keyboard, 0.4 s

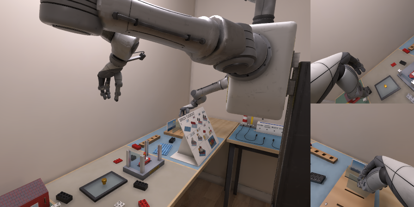R 244 459 1513, -16 96 -22, -82 0 57, 0, tips 18 46 134, 24 60 134, 6 59 133, -11 41 63. L -174 138 760, 0 100 0, 78 0 -63, 47, tips 13 -19 134, 26 -82 136, 7 -83 136, -11 -43 71. Base. Camera 1387, 0 21 98, 100 -2 0

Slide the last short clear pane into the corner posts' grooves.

R> r14
